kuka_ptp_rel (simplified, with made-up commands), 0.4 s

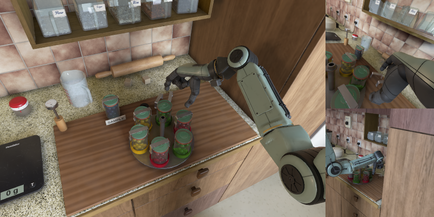R joints 19 11 93 39 -72 -34, 644 -26 117, 10 29 -95, 94 30 19, 55, tips 20 6 148, 20 106 149, 8 53 89, -13 48 80. Torso joints 844. Base. Camera 185 336 654, 58 -38 -73, -51 -86 4

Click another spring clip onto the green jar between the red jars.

PTP_REL {A1 -1.81, A2 -0.83, A3 -0.99, A4 -6.41, A5 8.33, A6 16.53}
